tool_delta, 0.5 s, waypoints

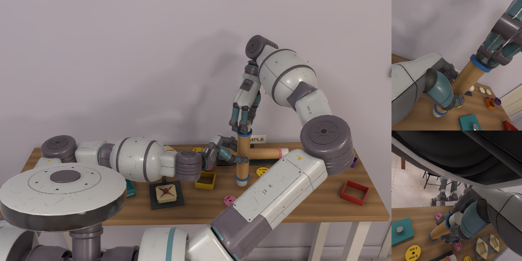R 145 743 1040, -1 100 1, -61 0 -79, 30, tips 21 32 153, 34 81 155, 9 84 154. L 137 872 1041, 88 45 14, 15 1 -99, 36, tips 22 -29 153, 34 -85 154, 9 -86 154. Camera 1015, -2 59 81, 100 3 0

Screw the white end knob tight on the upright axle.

R501499500501500611485t505535488i496480494m500483494 L498500502500500500485t501463488i498519495m500518494
